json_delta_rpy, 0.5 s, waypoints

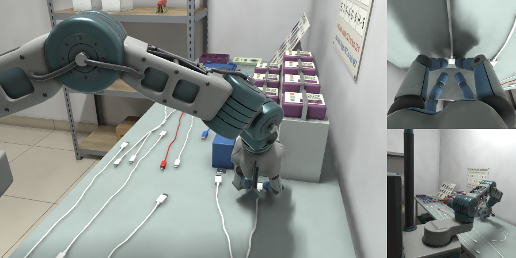R 673 381 836, 2 55 -84, -75 56 35, 29, tips 0 -24 158, 24 0 158, 0 24 158, -24 0 158. Base. Camera 731 -289 1276, -28 86 -44, 95 31 -1

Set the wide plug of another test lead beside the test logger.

{"arm": {"position": {"x": 0.6, "y": -0.9, "z": -5.8}, "rotation": {"roll": 0.0, "pitch": -0.2, "yaw": -0.1}, "grip": 0.16, "thumb": {"thumb_x": 0.0, "thumb_y": 2.5, "thumb_z": 0.0}, "index": {"index_x": -2.5, "index_y": 0.0, "index_z": 0.0}, "middle": {"middle_x": 0.0, "middle_y": -2.5, "middle_z": 0.0}, "ring": {"ring_x": 3.0, "ring_y": 0.0, "ring_z": 0.0}}}
